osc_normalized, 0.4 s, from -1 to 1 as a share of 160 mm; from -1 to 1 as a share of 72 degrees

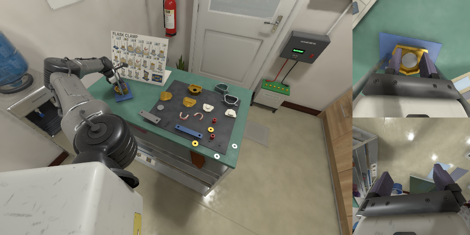R 479 -336 300, 0 0 -100, 0 -100 0, 94. L -97 850 64, 33 10 -94, 29 -96 0, 43. Base. Head 83 53. Camera 169 74 678, 7 60 -80, 99 -12 0

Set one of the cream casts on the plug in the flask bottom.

[0.000, 0.000, 0.000, 0.000, 0.000, 0.000, -1.00, -0.328, -0.225, 0.192, -0.005, 0.011, 0.001, 0.08, 0.000, 0.000, 0.000, 0.000, 0.000]
